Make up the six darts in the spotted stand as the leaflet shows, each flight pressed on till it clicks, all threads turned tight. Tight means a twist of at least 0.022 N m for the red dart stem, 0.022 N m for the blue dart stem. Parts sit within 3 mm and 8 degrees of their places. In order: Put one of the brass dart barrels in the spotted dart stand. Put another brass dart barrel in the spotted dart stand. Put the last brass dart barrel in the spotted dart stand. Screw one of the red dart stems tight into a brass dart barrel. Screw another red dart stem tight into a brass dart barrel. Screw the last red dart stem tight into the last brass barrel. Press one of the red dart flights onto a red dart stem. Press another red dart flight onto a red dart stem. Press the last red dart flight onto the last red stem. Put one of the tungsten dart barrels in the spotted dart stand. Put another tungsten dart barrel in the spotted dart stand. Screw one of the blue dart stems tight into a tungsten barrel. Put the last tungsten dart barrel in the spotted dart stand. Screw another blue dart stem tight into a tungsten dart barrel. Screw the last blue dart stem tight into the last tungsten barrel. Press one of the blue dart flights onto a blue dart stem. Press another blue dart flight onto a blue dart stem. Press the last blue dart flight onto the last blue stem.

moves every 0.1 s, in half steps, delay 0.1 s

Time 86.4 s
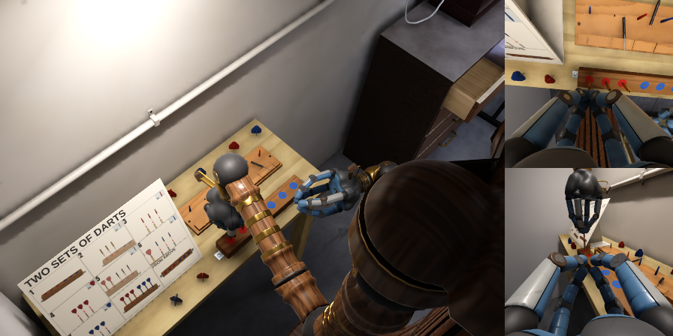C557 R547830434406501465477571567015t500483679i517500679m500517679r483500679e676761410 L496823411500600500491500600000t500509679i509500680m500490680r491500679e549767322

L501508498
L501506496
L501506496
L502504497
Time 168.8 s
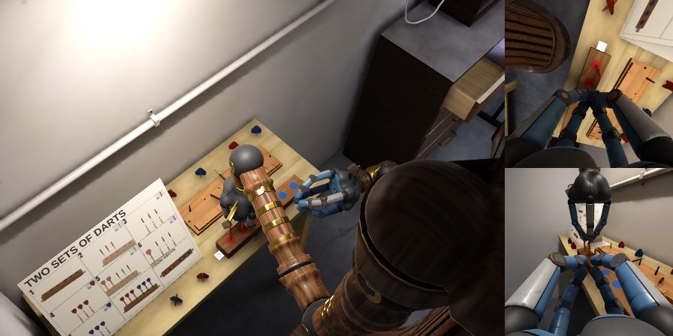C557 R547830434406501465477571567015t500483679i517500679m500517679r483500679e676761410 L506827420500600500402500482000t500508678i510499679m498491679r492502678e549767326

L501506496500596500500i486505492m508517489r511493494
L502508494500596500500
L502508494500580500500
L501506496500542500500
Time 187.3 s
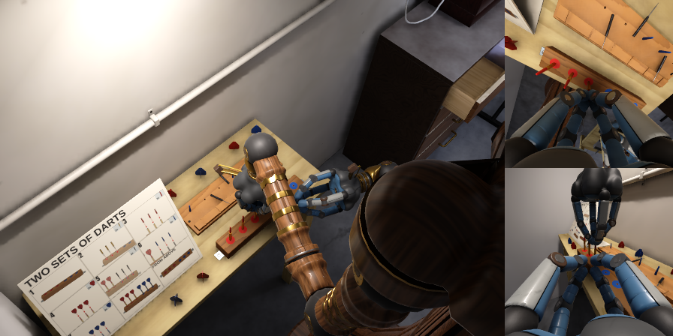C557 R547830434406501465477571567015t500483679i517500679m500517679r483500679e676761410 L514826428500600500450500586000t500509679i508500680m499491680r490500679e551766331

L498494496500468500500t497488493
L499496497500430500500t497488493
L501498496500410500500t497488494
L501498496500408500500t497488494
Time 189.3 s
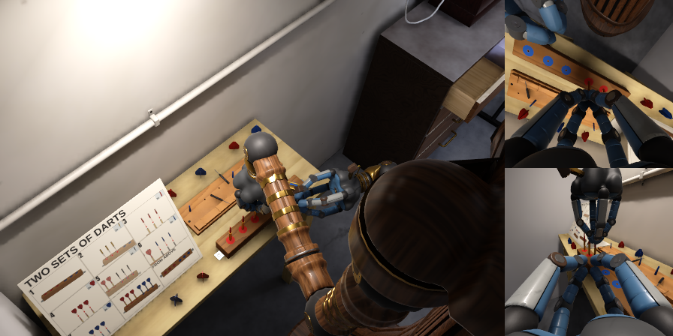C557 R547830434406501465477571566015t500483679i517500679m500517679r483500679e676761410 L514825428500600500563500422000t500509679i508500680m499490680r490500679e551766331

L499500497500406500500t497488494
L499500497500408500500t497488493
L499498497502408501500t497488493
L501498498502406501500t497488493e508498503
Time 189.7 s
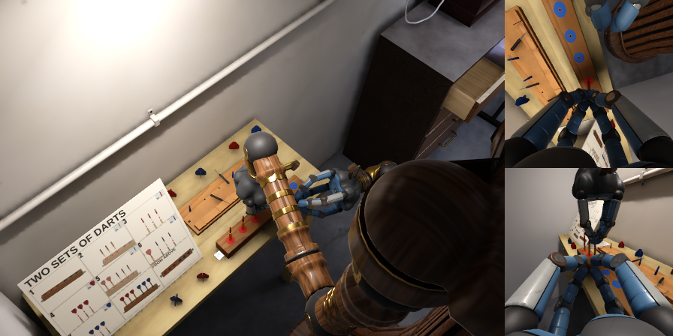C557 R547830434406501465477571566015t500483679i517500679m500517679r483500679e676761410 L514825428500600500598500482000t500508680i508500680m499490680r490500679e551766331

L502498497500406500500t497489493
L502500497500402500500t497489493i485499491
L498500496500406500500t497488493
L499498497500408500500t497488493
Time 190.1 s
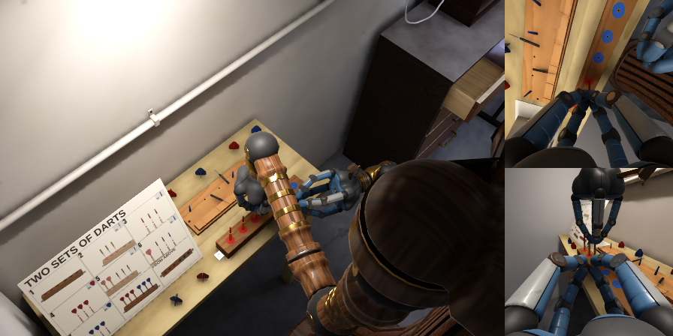C557 R547830434406501465477571566015t500483679i517500679m500517679r483500679e676761410 L514825428500600499586500551000t500509679i508500680m499490680r490500679e552766332

L499498497502406501500t497488494
L499498497502406501500t497488493
L501498496500408500500t497488493
L501498496500408500500t497488493
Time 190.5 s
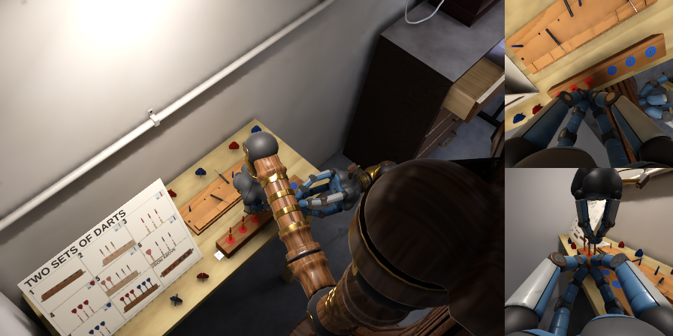C557 R547830434406501465477571567015t500483679i517500679m500517679r483500679e676761410 L514825428500600499531501595000t500508679i508499680m499490680r490500679e552766332

L499502497500422500500t497489493
L501508498500458500500t497489493
L501510498500502500500t497489493
L501506496500550500500t497489494
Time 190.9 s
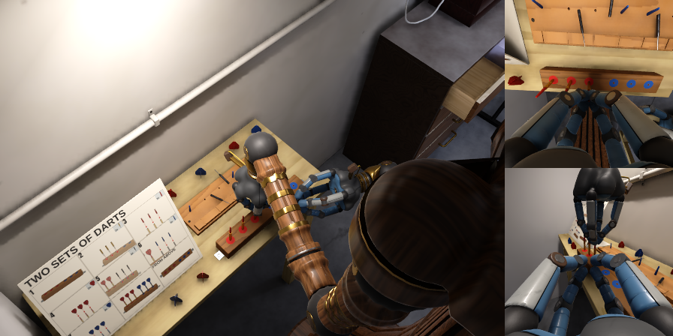C557 R547830434406501465477571567015t500483679i517500679m500517679r483500679e676761410 L514826428500600499499501600000t500508679i508499680m499490680r490500679e552766332

L501506496500584500500t497489494
L499506497500596500500t497489494
L498506496500596500500t497488494
L501506496500596500500t497488494
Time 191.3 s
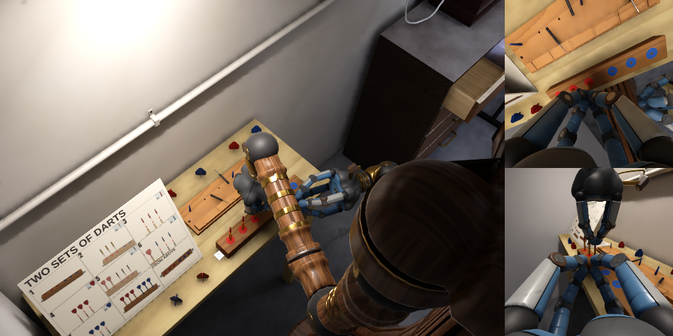C557 R547830434406501465477571567015t500483679i517500679m500517679r483500679e676761410 L514826428499600500560501580000t500508680i508499680m499490680r490500679e552766332

L501506496500596500500t497489493
L499506494500596500500t497489493
L499506494500594500500t497489493
L501506496498594499500t497489494
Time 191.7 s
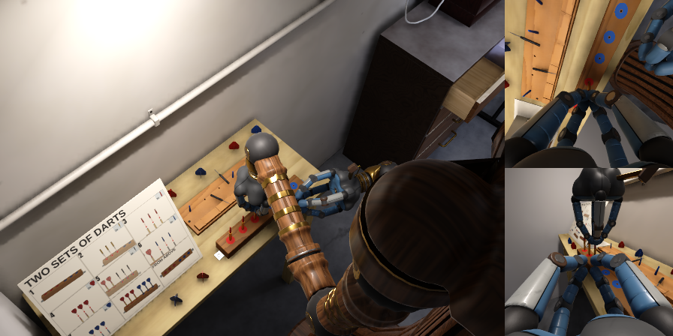C557 R547830434406501465477571567015t500483679i517500679m500517679r483500679e676761410 L514826428499600500598501521000t500508679i508499680m499490680r490500679e551766331

L501506496498596499500t497489494
L501506496500596500500t497489494
L499506494500596500500t497488494r517501490
L499506494500596500500t497488493
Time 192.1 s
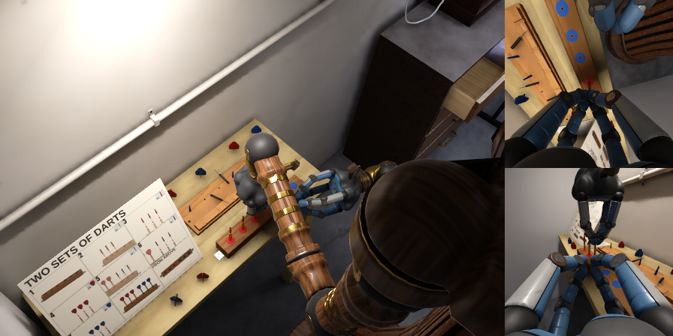C557 R547830434406501465477571567015t500483679i517500679m500517679r483500679e676761410 L514826428499600500587501451000t500508680i508499680m499490680r490500679e551766331

L501506496498596499500t497488493
L499506497498596499500t497488493
L499506497500596500500t497489493
L501506496500594500500t497489493
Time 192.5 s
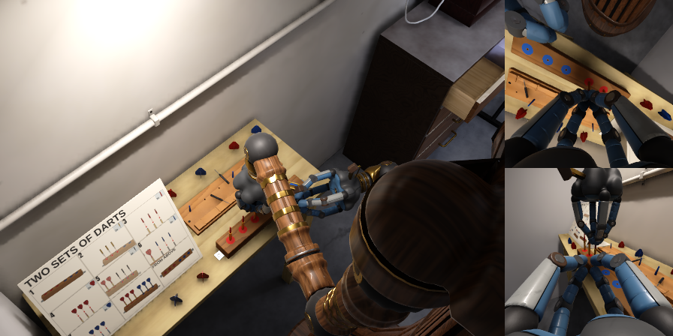C557 R547830434406501465477571567015t500483679i517500679m500517679r483500679e676761410 L514826428500600500534500406000t500508679i508499680m499490680r490500679e551766331

L501506496500594500500t497489493
L499506494500596500500t497489494m502517490
L499506494500596500500t497489494i485500491
L501506496500596500500t497489494
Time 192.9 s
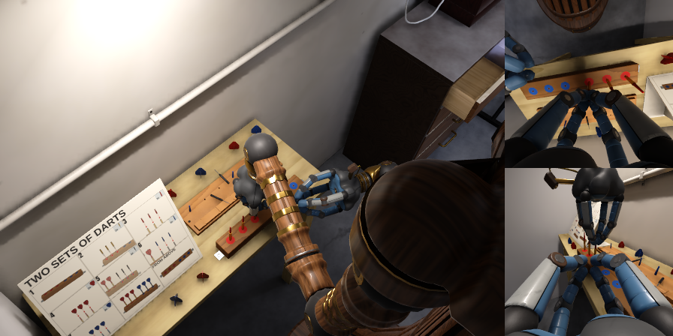C557 R547830434406501465477571567015t500483679i517500679m500517679r483500679e676761410 L514826428500600500464501407000t500509679i508499680m499490680r490500679e551766331

L501506496500596500500t497488494
L501506496499596502500t497488494
L501506496499596502500t497488493
L501506496500596500500t497488493
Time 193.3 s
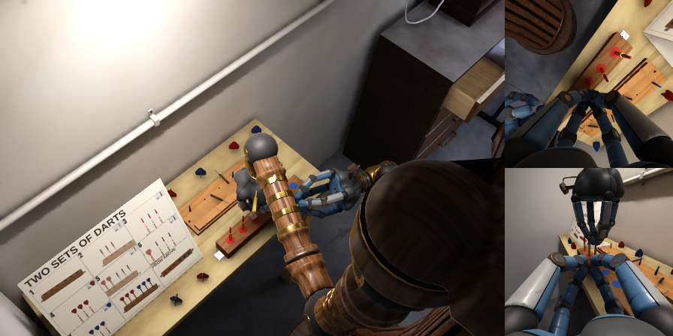C557 R547830434406501465477571567015t500483679i517500679m500517679r483500679e676761410 L514826428500600500412500453000t500508680i508499680m499490680r490500679e550766331

L501506496500594500500t497488493e505500503
L501506496500594500500t497489493r517500489
L501506496500600500500t497489493
L499506494500598500500t497489493m501518489
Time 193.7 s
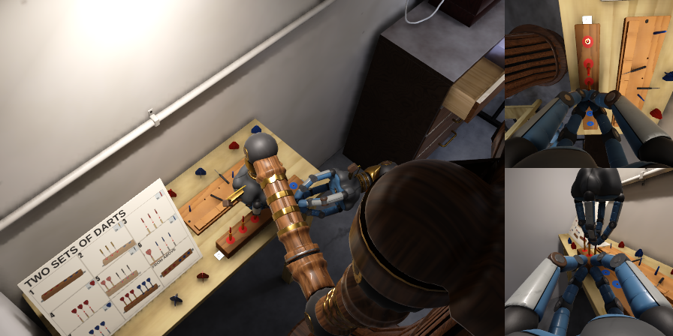C557 R547830434406501465477571567015t500483679i517500679m500517679r483500679e676761410 L514826428500600500402500522000t500508679i508499680m499490680r490500679e551766331

L501506496500596500500t497489494r517500490
L501506496500596500500t497488494
L501506496500592500500t497488494
L499506494500564500500t497488493
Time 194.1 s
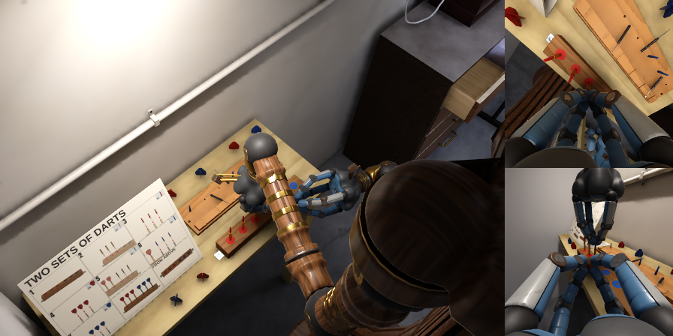C557 R547830434406501465477571567015t500483679i517500679m500517679r483500679e676761410 L514826428500600500440500580000t500508680i508499680m499490680r490500679e551766331

Lt497488493
L501506496500506500500t497488493
Lt497489493r517501490
Lt497489493
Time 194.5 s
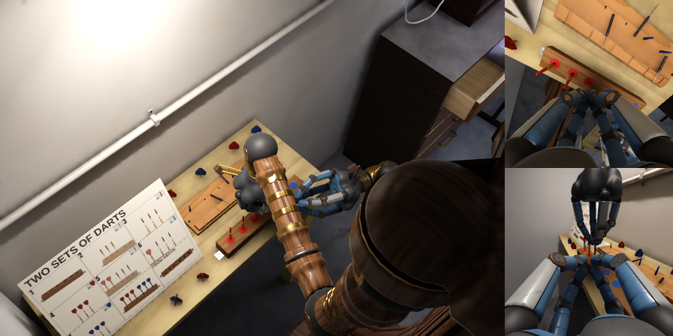C557 R547830434406501465477571567015t500483679i517500679m500517679r483500679e676761410 L514826428500600500450500586000t500508679i508499680m499490680r490500679e551766331

L499502494t497489493
L499496494t497488494
L499494497500476500500t497488494
L499494497500438500500t497488493
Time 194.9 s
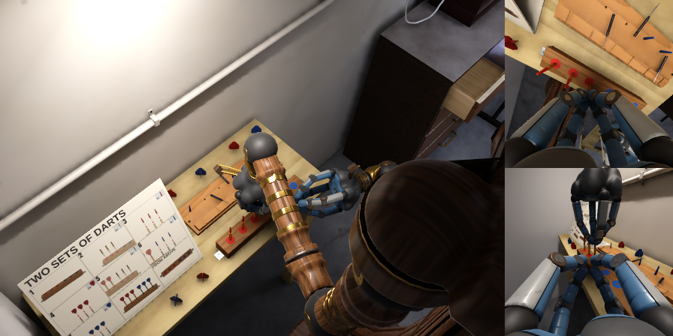C557 R547830434406501465477571566015t500483679i517500679m500517679r483500679e676761410 L514826428500600500443501582000t500508680i508500680m499490680r490500679e551766331

L501496496500414500500t497488493
L501498496500408500500t497488493
L501500498500406500500t497488493
L501500498500406500500t497488493
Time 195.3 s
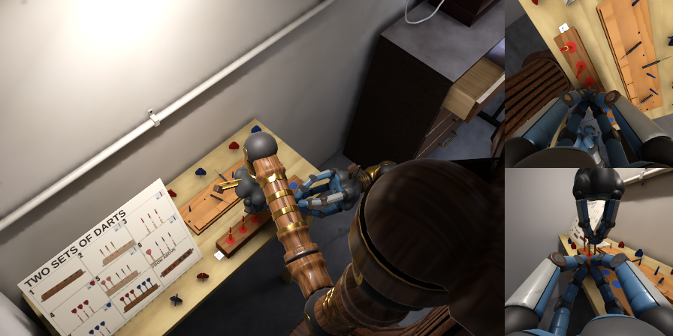C557 R547830434406501465477571567015t500483679i517500679m500517679r483500679e676761410 L514825428500600500404500528000t500508680i508500680m499490680r490500679e551766331

L499498497500408500500t497488493
L499498497500408500500t497488493
L499500497500406500500t497488493
L499500497500406500500t497488493
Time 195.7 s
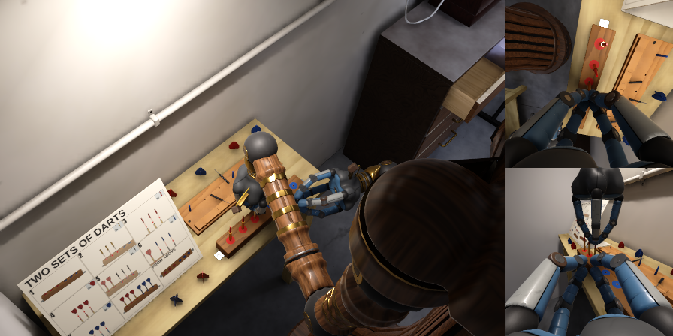C557 R547830434406501465477571566015t500483679i517500679m500517679r483500679e676761410 L514825428500600500409500458000t500508680i508500680m499490680r490500679e551766331

L501498496500408500500t497488493
L501498496500408500500t497488493
L499500497500406500500t497488493
L499500497500406500500t497488493
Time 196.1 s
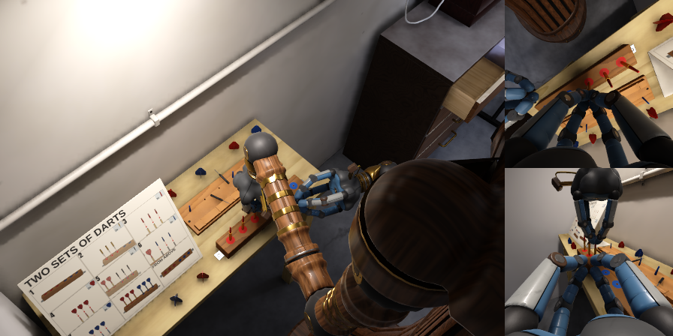C557 R547830434406501465477571567015t500483679i517500679m500517679r483500679e676761410 L514825428500600500459500409000t500508680i508500680m499490680r490500679e551766331

L501498498500408500500t497488493
L501498498500408500500t497488493
L499498497502406501500t497488493
L499498497502406501500t497488493
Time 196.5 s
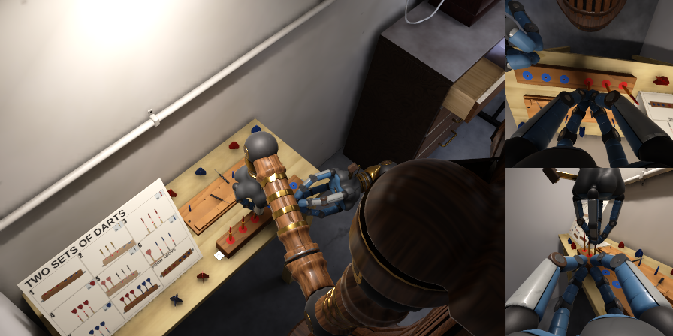C557 R547830434406501465477571566015t500483679i517500679m500517679r483500679e676761410 L514825428500600500529500404000t500508680i508500680m499490680r490500679e551766331

L501500496501408498500t497488493
L501500496501408498500t497488493
L499498497500408500500t497488493
L499498497500406500500t497488493i485499491e508500506
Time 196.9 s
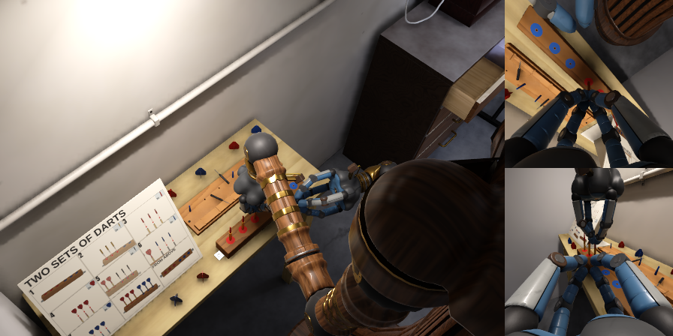C557 R547830434406501465477571567015t500483679i517500679m500517679r483500679e676761410 L514825428500600500584500446000t500508680i508500680m499490680r490500679e551766331

L499498497500406500500t497488493
L502500497500400500500t497488493
L499500497502404501500t497488493m500518490
L499498497502406501500t497488493
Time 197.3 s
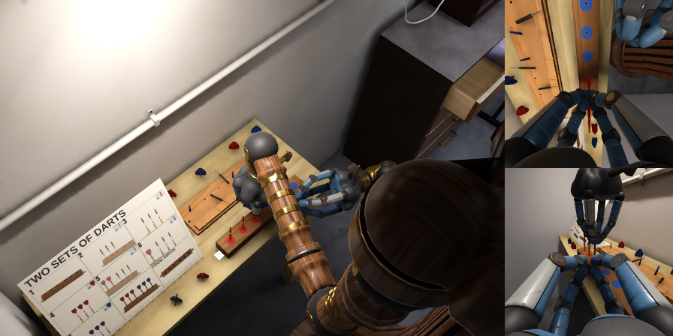C557 R547830434406501465477571566015t500483679i517500679m500517679r483500679e676761410 L514825428500600500599500515000t500508680i508499680m499490680r490500679e552766332

L501498496500406500500t497488493
L501498496500408500500t497488493m501518489
L499498497500408500500t497488493
L499498497500406500500t497488493
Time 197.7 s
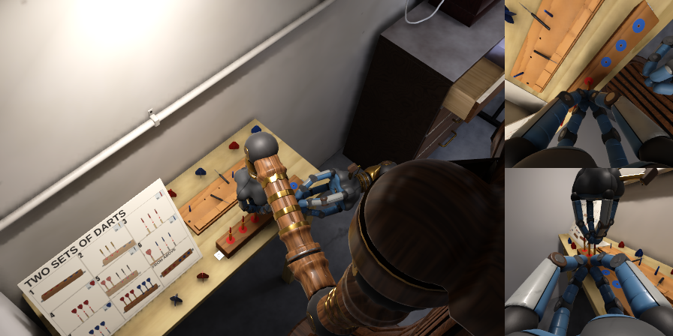C557 R547830434406501465477571567015t500483679i517500679m500517679r483500679e676761410 L514825428500600499565501576000t500508680i508499680m499490680r490500679e552766332

L501500498500406500500t497488493
L501500498502408501500t497488493
L499500497502416501500t497488493
L501506496500450500500t497488493
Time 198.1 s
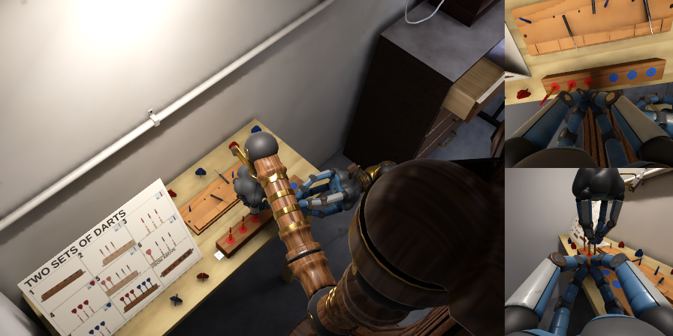C557 R547830434406501465477571566015t500483679i517500679m500517679r483500679e676761410 L514826428500600500502500600000t500508680i508499680m499490680r490500679e552766332

L501510496500494500500t497488493
L499508497500542500500t497488493
L498508496500578500500t497488493
L499506497500594500500t497488493
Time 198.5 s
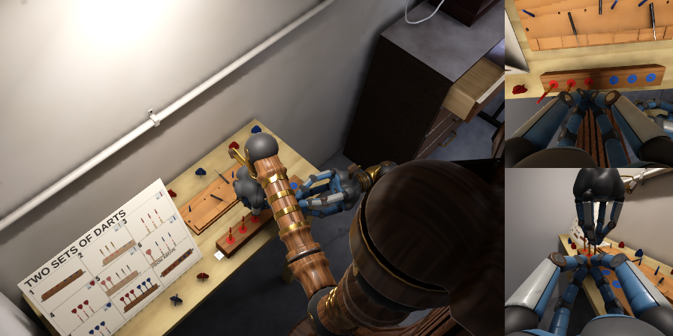C557 R547830434406501465477571567015t500483679i517500679m500517679r483500679e676761410 L514826428500600500525500597000t500508680i508499680m499490680r490500679e552766332

L501506496500596500500t497488493
L499506494500596500500t497488493
L499506494500596500500t497488493
L501506496500596500500t497488493
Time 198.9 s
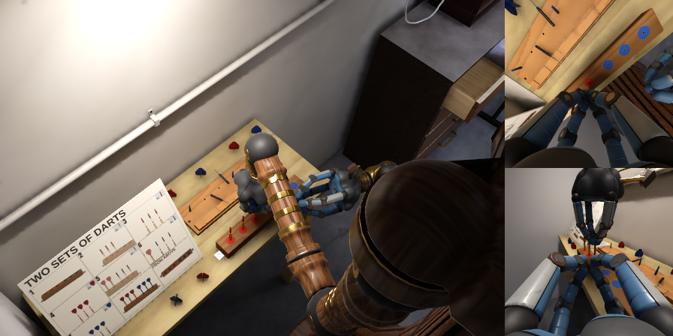C557 R547830434406501465477571566015t500483679i517500679m500517679r483500679e676761410 L514826428499600500582500557000t500508680i508499680m499490680r490500679e552766331

L501506496498596499500t497488493
L499506494498596499500t497488493
L499506494500596500500t497488493
L501506496500596500500t497488493
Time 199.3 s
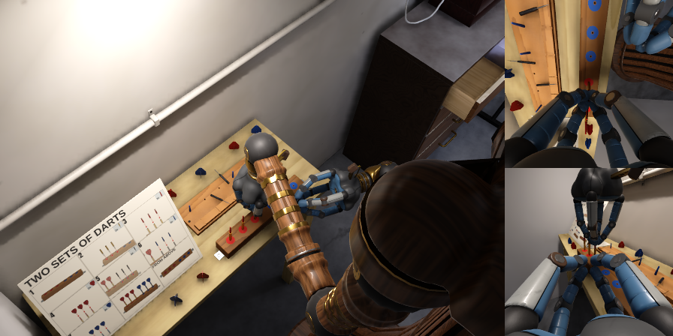C557 R547830434406501465477571566015t500483679i517500679m500517679r483500679e676761410 L514826428500600500599500488000t500508680i508499680m499490680r490500679e551766331

L501506496500594500500t497488493
L499506494500594500500t497488493
L499506494500596500500t497488493
L499506497500596500500t497488493
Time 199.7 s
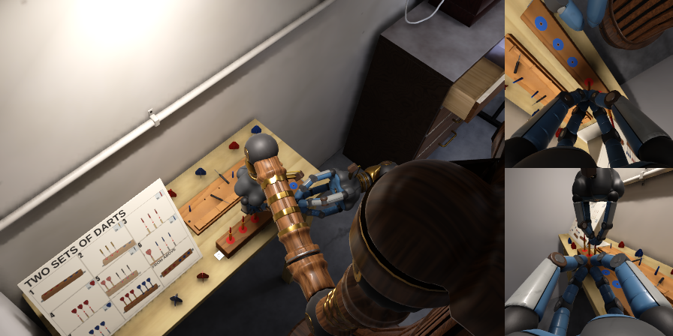C557 R547830434406501465477571567015t500483679i517500679m500517679r483500679e676761410 L514826428500600501568501426000t500508680i508499680m499490680r490500679e551766331

L499506497500596500500t497488493
L501506496499596502500t497488493
L501506496499596502500t497488493
L499506497500596500500t497488493r516501490
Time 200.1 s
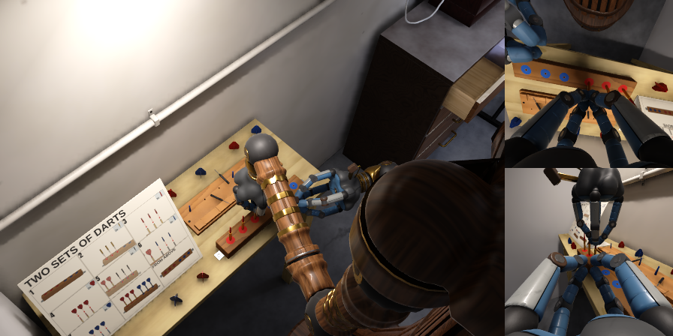C557 R547830434406501465477571567015t500483679i517500679m500517679r483500679e676761410 L514826428500600501502501400000t500508680i508499680m499490680r490500679e551766331

L498506496498594499500t497488493
L499506494500594500500t497488493m501518489
L501506496500596500500t497488493i485500491
L501506496499596502500t497488493
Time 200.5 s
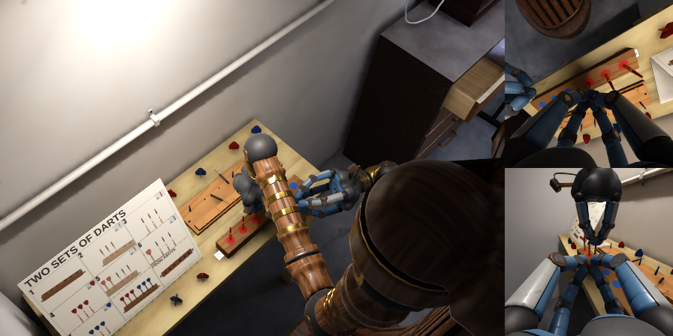C557 R547830434406501465477571567015t500483679i517500679m500517679r483500679e676761410 L514826428501600500436501423000t500508680i508499680m499490680r490500679e550766331

L499506497499596502500t497488493
L501506496500596500500t497488493
L499506494500596500500t497488493r516500491
L499506494500596500500t497488493
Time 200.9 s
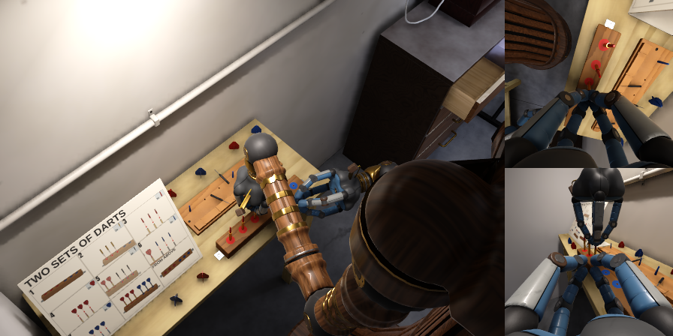C557 R547830434406501465477571567015t500483679i517500679m500517679r483500679e676761410 L514826428500600500401500484000t500508680i508499680m499490680r490500679e550766331

L501506496500594500500t497488493e505500503
L501506496500594500500t497488493
L501506496500600500500t497488493
L499506494500598500500t497488493
